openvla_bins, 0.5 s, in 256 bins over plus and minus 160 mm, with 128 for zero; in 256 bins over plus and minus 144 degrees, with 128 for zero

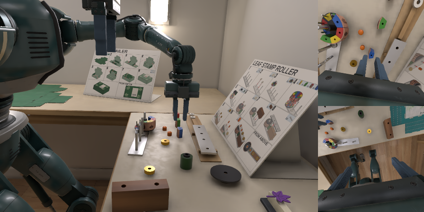R -114 -127 503, -3 96 28, 4 28 -96, 110. L 73 37 789, -2 96 27, 100 0 8, 21. Base. Camera 328, 3 -96 -28

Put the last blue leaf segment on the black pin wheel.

128 128 128 128 128 128 255 128 150 136 128 128 128 65 128 128 128
